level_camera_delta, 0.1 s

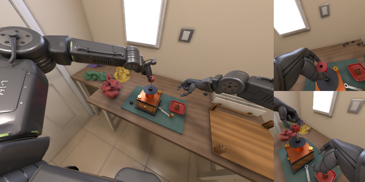R 235 349 345, -53 85 -1, -2 0 100, 22, tips 13 15 104, 13 64 105, 5 37 63, -9 34 55, -18 33 50. L 81 315 425, 43 90 -7, -17 0 -98, 17, tips 12 -19 104, 13 -59 105, 6 -37 53, -9 -36 47, -18 -35 43. Base. Camera 577, 0 70 71, 100 0 0

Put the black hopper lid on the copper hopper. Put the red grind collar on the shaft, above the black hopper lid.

R500500500500500500501t500501500i500500500m500500499r500500500l501500499 L503505500500500500485t502485497i501514496m500500500r500500500l500500500 B500500500
